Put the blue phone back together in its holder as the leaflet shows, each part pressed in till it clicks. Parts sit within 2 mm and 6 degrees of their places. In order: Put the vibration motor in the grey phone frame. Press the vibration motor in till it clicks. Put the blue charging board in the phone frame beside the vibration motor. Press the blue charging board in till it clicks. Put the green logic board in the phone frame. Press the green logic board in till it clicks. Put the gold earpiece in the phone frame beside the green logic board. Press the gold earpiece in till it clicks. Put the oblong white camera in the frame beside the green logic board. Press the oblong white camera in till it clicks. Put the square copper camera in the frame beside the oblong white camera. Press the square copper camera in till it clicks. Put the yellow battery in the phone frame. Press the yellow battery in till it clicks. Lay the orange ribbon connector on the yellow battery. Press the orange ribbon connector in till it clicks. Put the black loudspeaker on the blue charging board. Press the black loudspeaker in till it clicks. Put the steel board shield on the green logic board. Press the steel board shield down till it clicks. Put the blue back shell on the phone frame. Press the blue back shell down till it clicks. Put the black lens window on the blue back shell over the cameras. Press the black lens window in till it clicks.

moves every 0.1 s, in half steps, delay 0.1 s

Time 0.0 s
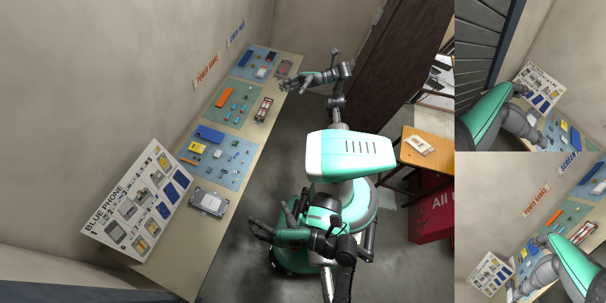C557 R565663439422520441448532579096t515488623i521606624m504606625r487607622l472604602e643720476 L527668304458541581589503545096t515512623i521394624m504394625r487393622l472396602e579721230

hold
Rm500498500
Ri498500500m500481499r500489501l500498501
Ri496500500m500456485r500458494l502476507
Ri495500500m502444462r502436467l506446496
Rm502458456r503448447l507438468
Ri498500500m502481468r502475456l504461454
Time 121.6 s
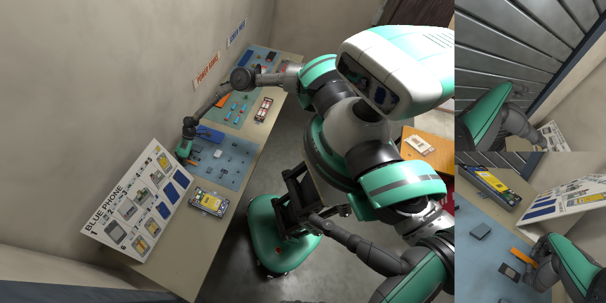C557 R442747397496600492460492409004t517533606i518560608m507544574r490540566l478539559e513648434 L523579259419541542547503588096t515512623i521394624m504394625r487393622l472396602e632617233

Rt500502500i501495500
Rt500498499i500499499
R500500500t501501498i501497498m500500498r500500499l501500499
Rt501502498i501497497m500500497r500500497l501500497
Rt501503499i501496498m500500497
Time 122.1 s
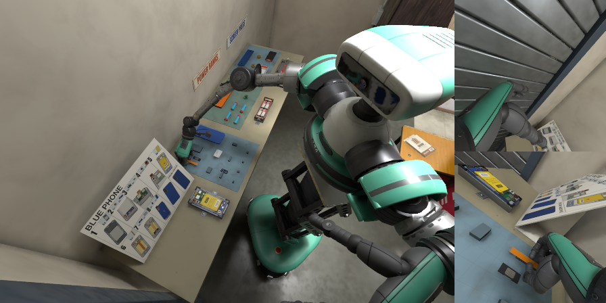C557 R442747396496600492460492409002t517534606i519557608m507544574r490540566l479539559e513647434 L523579259419541542547503588096t515512623i521394624m504394625r487393622l472396602e632617233

Rt500503499m500500497r500500497
Rm500500497r500500497l500500498
Rm500500497l500500498
Rm500500497r500500497l500501498
Rm500500497l500501498
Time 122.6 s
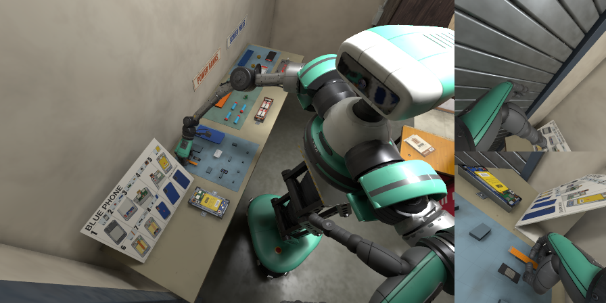C557 R442747396496600492460492409001t518534606i519556607m507544569r490540561l479539555e513647434 L523579259419541542547503588096t515512623i521394624m504394625r487393622l472396602e632617233

hold
Rm500500497r500501498l500501498
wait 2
R500494500t500503498m500501500r499501499e504498509
R503486499e505492516
R510482498502500505500e510482532
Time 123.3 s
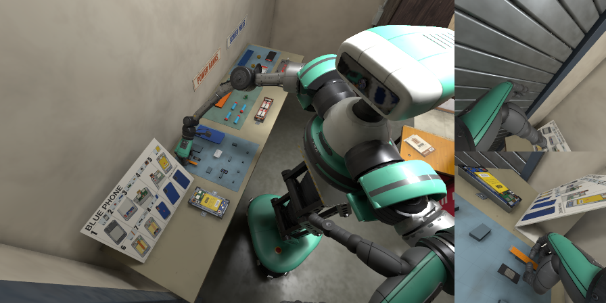C557 R442746396496600493460492409001t518534606i519556607m507544565r490541558l478541552e513647434 L523579259419541542547503588096t515512623i521394624m504394625r487393622l472396602e632617233

R520480492501500512500
R534478482499502520500
R547476471499502529500
R555476455496500534500
R562478442493500535500
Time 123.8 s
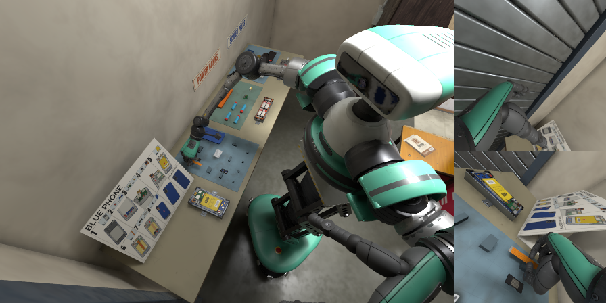C557 R449741392479597493461485409001t518534606i519556607m507545565r490541558l478541552e519641448 L523579259419541542547503588096t515512623i521394624m504394625r487393622l472396602e632617233

R566480431493500530500
R566484422491500525500
R561488414489500512500
R554494411488498501500
R548498403493496487500
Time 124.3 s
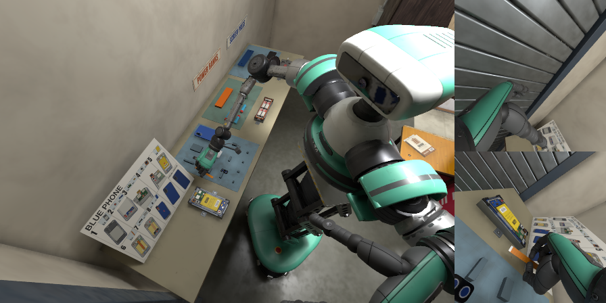C557 R465736372460590486465471411001t518534606i519556607m507545565r490541558l478541552e533652458 L523579259419541542547503588096t515512623i521394624m504394625r487393622l472396602e632617233

R543502401497496476500
R530506408503498468500
R522512419508498463500
R509512435510498467500
R500512448512500473500
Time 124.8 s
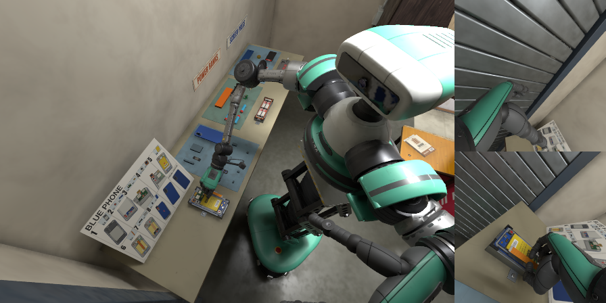C557 R475738347484598486461481410001t518534606i519556607m507545565r490541558l478541552e517647442 L523579259419541542547503588096t515512623i521394624m504394625r487393622l472396602e632617233

R495510466510500481500
R494506481507500488500
R497502494
R499500497501500498500
R500500500
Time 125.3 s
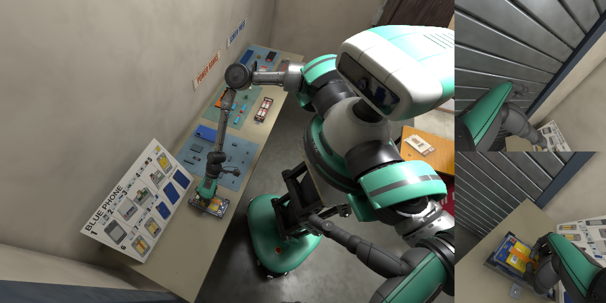C557 R474740341496600492459491409001t518534606i519556607m507545565r490541558l478541552e507637424 L523579259419541542547503588096t515512623i521394624m504394625r487393622l472396602e632617233

hold
hold
R500500500503500499500
R502502501505500498500
R501502498505498498500
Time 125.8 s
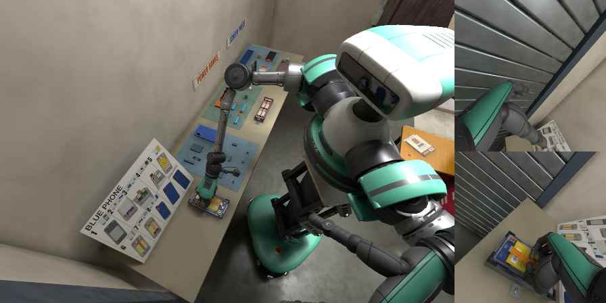C557 R475741341497600494459493409001t518534606i519556607m507545565r490541558l478541552e507636423 L523579259419541542547503588096t515512623i521394624m504394625r487393622l472396602e632617233

R501502498505498498500
R501502498506498497500
R500502500506498497500
R500502500505500498500
R500502500505500498500
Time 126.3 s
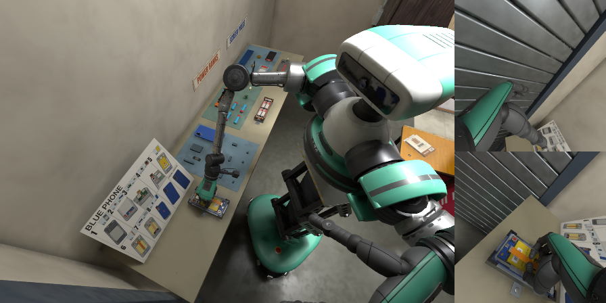C557 R475741341499600499461499408001t518534606i519556607m507545565r490541558l478541552e505631416 L523579259419541542547503588096t515512623i521394624m504394625r487393622l472396602e632617233

R502506501
R500508500
hold
hold
hold
hold
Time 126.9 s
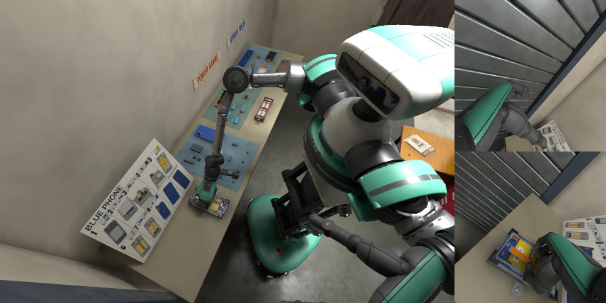C557 R475743341500600501461501408001t518534606i519556607m507545565r490541558l478541552e505631413 L523579259419541542547503588096t515512623i521394624m504394625r487393622l472396602e632617233

hold
Rt500501500i500498500r500501500
Rt498491507i498510506m500499504r500500503l500500502
Rt497482510i497522509m500498508r500499504l501498506
Rt497478509i496529509r500498507l500499504
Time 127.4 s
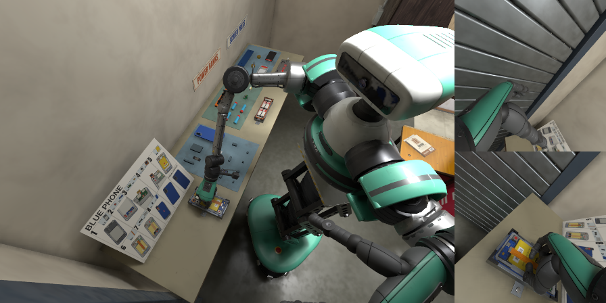C557 R475742341500600500461500408004t517532609i518558610m507544567r490542559l478541553e505631413 L523579259419541542547503588096t515512623i521394624m504394625r487393622l472396602e632617233

Rt497476507i497529507m499500506
Rt497476504i497526504r500500504l500500502
Rt498479502i498523502
R498516504503500499500t499497500i498522502
Rt501505500i498521502l501500501
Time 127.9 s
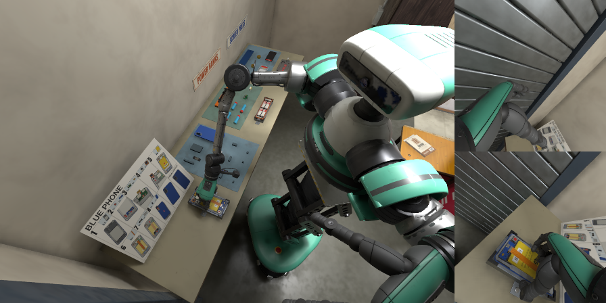C557 R475741341499600499461499408046t513501617i516581616m506544574r490540566l478540558e505630414 L524579260419540542547503588096t515512623i521394624m504394625r487393622l472396602e632617233

Rt503507500i498520502
Rt502504500i498516502
Ri500493501
R502496501t500502500i501486500
R502490501500502500500i502484500
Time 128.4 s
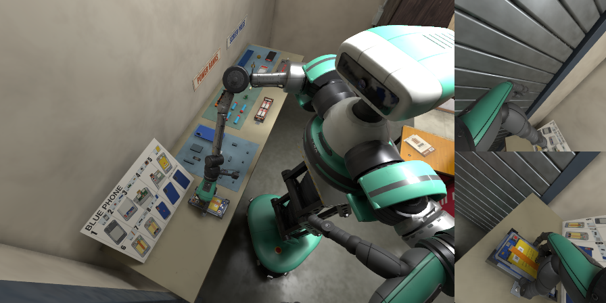C557 R475742341500600501461501408049t515507617i514598618m506544574r490540566l479540559e505630413 L523579259419541542547503588096t515512623i521394624m504394625r487393622l472396602e632617233

R502486501500506500500i502486499
R499486502500514500500t499501500i502487499
R499490502500522500500i501494500
R502492501500528500500t501500500i499501501
R503492499500534500500t501500500i499503501
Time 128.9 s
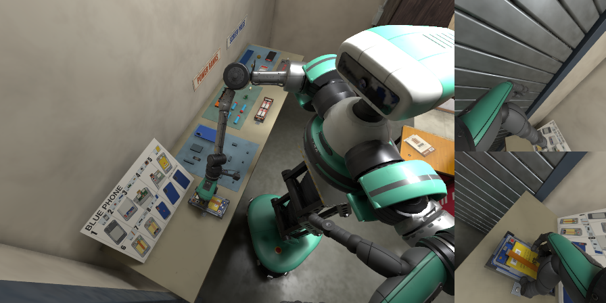C557 R475740341500600501450501413039t514509617i516582617m506544574r490540566l479540559e505631417 L523579259419541542547503588096t515512623i521394624m504394625r487393622l472396602e632617233

R500494500500536500500i499503500
R500496500500536500500
R500494500497538501500
R500496500497538501500e505522507
R500496500500538500500
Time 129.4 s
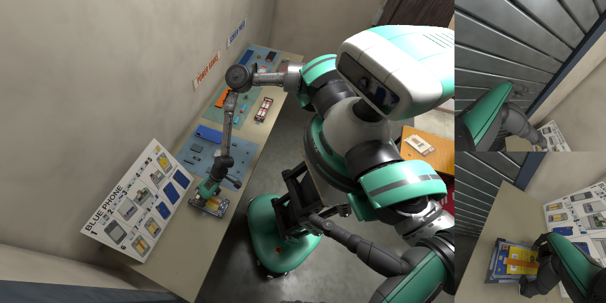C557 R475738341500600500424500435041t515509617i515585618m506544574r490540566l479540559e508639424 L523579259419541542547503588096t515512623i521394624m504394625r487393622l472396602e632617233

R500498500500536500500
R503498499500536500500
R502498501500538500500
R500498500500538500500
R502500501501536498500
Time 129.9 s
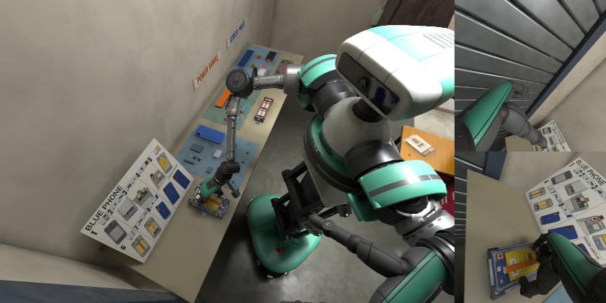C557 R475738341500600499406500466041t515509617i515585618m506544574r490540566l479540559e508644423 L523579259419541542547503588096t515512623i521394624m504394625r487393622l472396602e632617233

R500498500501536498500e498510478
R500500500500536500500
R501498498500538500500
R502500501500538500500
R502500501501536498500
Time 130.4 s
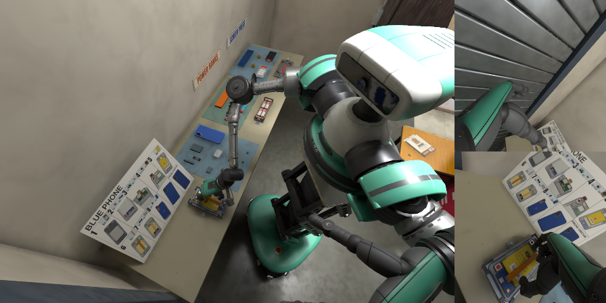C557 R475737341501600498400501499041t515509617i515585618m506544574r490540566l479540559e508648418 L523579259419541542547503588096t515512623i521394624m504394625r487393622l472396602e631617233

R502500501501536498500e501510473
R501500498500536500500
R500500500500534500500
R500502500501528498500
R500502500501522498500
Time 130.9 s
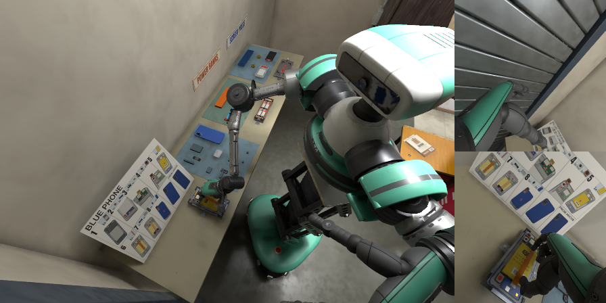C557 R476738341501600498405502532041t515509617i515585618m506544574r490540566l479540559e509652412 L523579259419541542547503588096t515512623i521394624m504394625r487393622l472396602e632617233

R499500502500514500500
R500500500500508500500
R500500500
hold
hold
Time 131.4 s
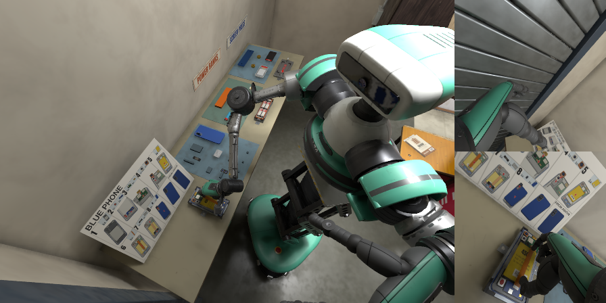C557 R476738341501600498409502540041t515509617i515585618m506544574r490540566l479540559e509654409 L523579259419541542547503588096t515512623i521394624m504394625r487393622l472396602e632617233

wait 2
R500502500500502500500
R501504503501504503500
R502504501501506503500
R502504501
R499504502500504500500
R499504502502504501500
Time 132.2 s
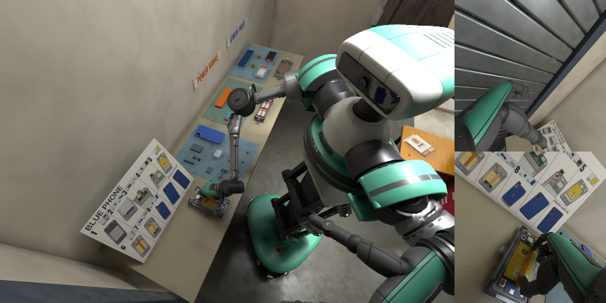C557 R476739342500600498410501543041t515509617i515585618m506544574r490540566l479540559e510655408 L523579259419541542547503588096t515512623i521394624m504394625r487393622l472396602e632617233

R500504500502504501500
R500506500
R502506501500498500500
R502508501500496500500
R502508501500494500500e497494501
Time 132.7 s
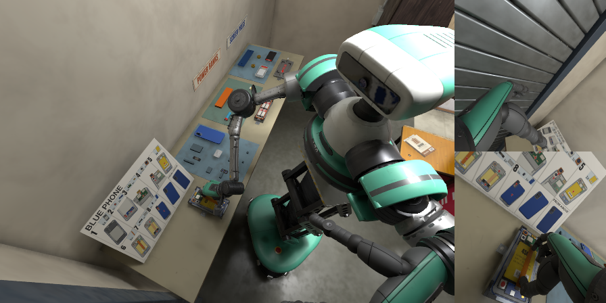C557 R476740342499600499411500545041t515508617i515585618m506544574r490540566l479540559e510656408 L523579259419541542547503588096t515512623i521394624m504394625r487393622l472396602e632617233

R502510501500492500500
R501520503
R503528504i501500501
R502536505
R502542505t501499501
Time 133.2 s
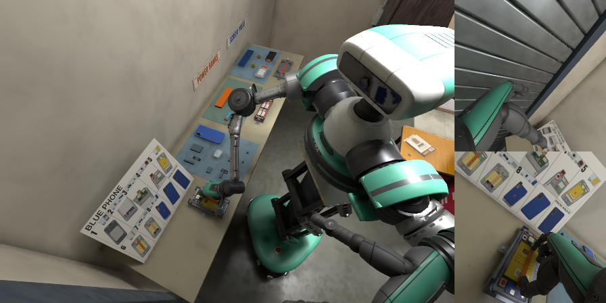C557 R476740341499600498409500541041t515509616i514586617m506544574r490540566l479540559e510655408 L524579259419540542547503588096t515512623i521394624m504394625r487393622l472396602e632617233

R502542505
hold
hold
R502530505t501504494i501494493
R501516507t501505493
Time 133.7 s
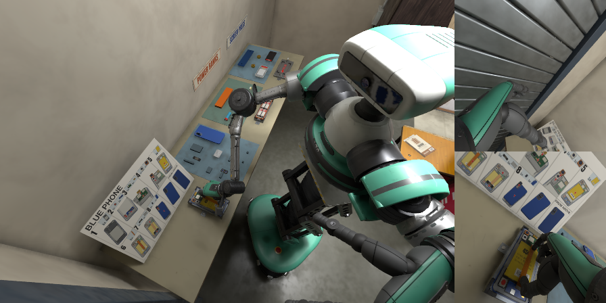C557 R476740341499600498409500542041t515509616i514586617m506544574r490540566l479540559e510655408 L524579259419540542547503588096t515512623i521394624m504394625r487393622l472396602e632617233

R499498506500498500500t501505493i501493493
R495474509497498505500t499501500i500498500
R496468520493500517500t500503500i500496500m501500498r500500498l500500499
R494476533490502524500t500502498i500498498m501500500r500499500l500499501e498484542
R489486546487502529500t500502499i500499500r500500499l500499500e503488551
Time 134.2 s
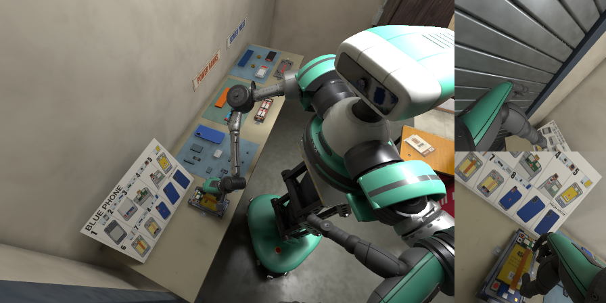C557 R475737345492600495409495541031t515515610i515578611m506544574r490540565l479540559e510654412 L523579259419541542547503588096t515512623i521394624m504394625r487393622l472396602e631617233

R484490557486502531500t500503499i500498500m500500497r500501498l500500498e509494557
R478492568488502532500t500504499i500497499r500500497l501500497e513496561
R475496577491502534500r500500497e516496560
R471498586496502529500m500500497r500500497l501501498
R468500592500504521500t501497499i500503499m500500504r500500502l500500503e528506567
